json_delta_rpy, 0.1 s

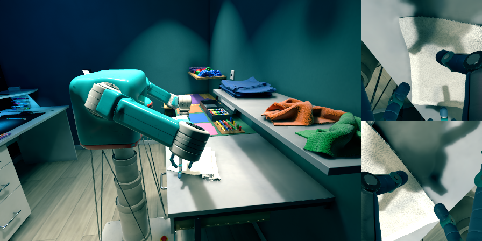R 302 -131 800, 3 0 -100, -98 21 -3, 48, tips 0 -30 123, 88 0 115, 0 31 123, -96 0 109. L 320 100 840, -7 -13 -99, 89 44 -12, 48, tips 0 31 123, 97 0 108, 0 -30 123, -96 0 109. Base. Camera 267 -899 1298, 4 94 -33, 100 -5 -3

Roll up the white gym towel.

{"right": {"position": {"x": 3.0, "y": -1.1, "z": -0.6}, "rotation": {"roll": 0.0, "pitch": 0.5, "yaw": -0.4}}, "left": {"position": {"x": -2.0, "y": -3.6, "z": -11.9}, "rotation": {"roll": 1.7, "pitch": -1.2, "yaw": -2.9}}}
